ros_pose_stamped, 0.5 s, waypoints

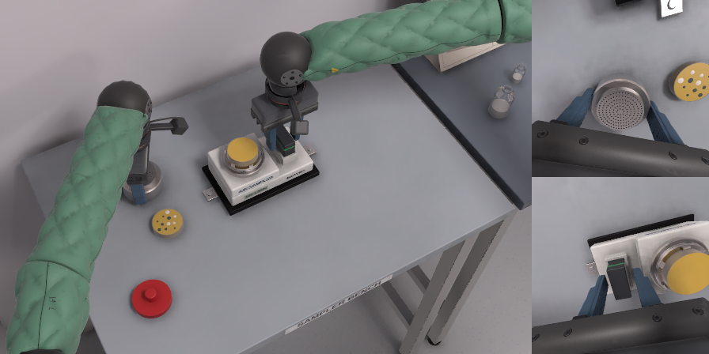R 800 96 83, 0 0 -100, 0 100 0, 40. L 883 352 23, 0 0 -100, -90 44 0, 77. Camera 116 528 1135, 49 -28 -83, -49 -87 1
right_pose: {position: {x: 0.8002, y: 0.0957, z: 0.0835}, orientation: {x: 0.002, y: 1.000, z: 0.000, w: 0.001}}
right_gripper: {position: 0.0402}
left_pose: {position: {x: 0.8831, y: 0.3524, z: 0.0226}, orientation: {x: 0.527, y: -0.850, z: -0.001, w: 0.001}}
left_gripper: {position: 0.0774}

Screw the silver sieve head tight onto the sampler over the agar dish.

right_pose: {position: {x: 0.7999, y: 0.0950, z: 0.0970}, orientation: {x: 0.002, y: 1.000, z: 0.000, w: 0.000}}
left_pose: {position: {x: 0.8830, y: 0.3518, z: 0.0226}, orientation: {x: 0.527, y: -0.850, z: -0.001, w: 0.002}}
left_gripper: {position: 0.0674}
